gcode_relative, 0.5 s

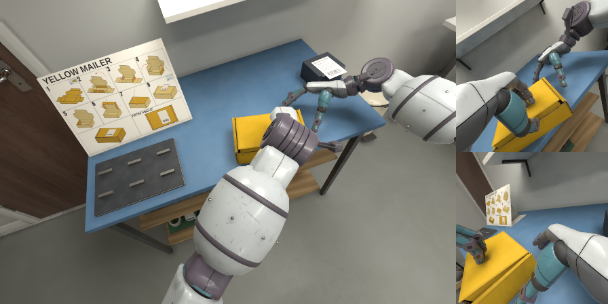R 813 -135 823, -25 72 -64, 94 33 0, 119, tips 21 -14 152, 30 130 154, 5 130 154. L 716 -15 877, 15 -5 -99, -92 35 -16, 38, tips 21 -31 152, 30 -89 154, 6 -90 154. Base. Camera 377 206 1426, 55 -8 -83, -33 -94 -12

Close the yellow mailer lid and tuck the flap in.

T1 G91 G1 X0.0 Y0.0 Z0.0 A0.0 B0.0 C0.0 S118.5
T2 G91 G1 X-1.5 Y1.1 Z-0.9 A1.0 B3.2 C0.0 S43.1
T2 M100 (thumb) 0.1 3.3 0.8
T2 M100 (index) 0.0 -1.0 0.0
